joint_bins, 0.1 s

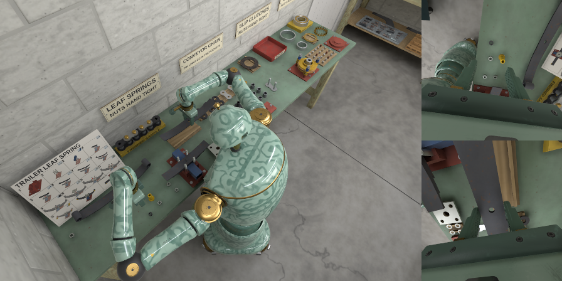R joints 102 44 -82 114 134 -120 37, 461 -176 155, 0 0 -100, 96 -27 0, 45. L joints 116 74 -80 126 -123 137 -103, 380 327 243, 0 0 -100, 96 -27 0, 55. Torso joints 247. Base. Camera -60 472 1268, 27 -46 -85, -86 -51 0

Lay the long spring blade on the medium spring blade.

131 117 125 132 127 133 140 80 128 128 128 128 128 128 128 127 128 128 128 128
